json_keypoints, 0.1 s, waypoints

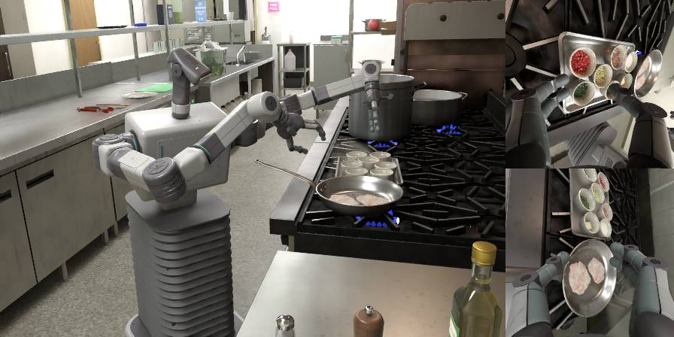R 430 330 1104, 6 78 -63, 50 52 69, 59, tips 0 -39 145, 12 37 147, -12 38 146. L 289 766 1076, 46 -30 -83, 60 -58 55, 59, tips 0 39 145, 12 -37 146, -12 -38 147. Camera 1647 -644 1521, -81 49 -31, 53 85 -3
{"right": {"points": [422.9, 236.4, 1179.1, 410.1, 308.9, 1076.4, 450.0, 350.2, 1131.1], "thumb": [0.0, -38.7, 145.5], "index": [11.5, 37.4, 146.5], "middle": [-11.5, 37.9, 146.2]}, "left": {"points": [233.6, 802.4, 1175.4, 312.9, 742.8, 1097.2, 265.4, 789.0, 1053.9], "thumb": [0.0, 38.8, 145.4], "index": [11.5, -37.3, 146.4], "middle": [-11.5, -37.6, 146.8]}}

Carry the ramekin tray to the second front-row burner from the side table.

{"done": true}
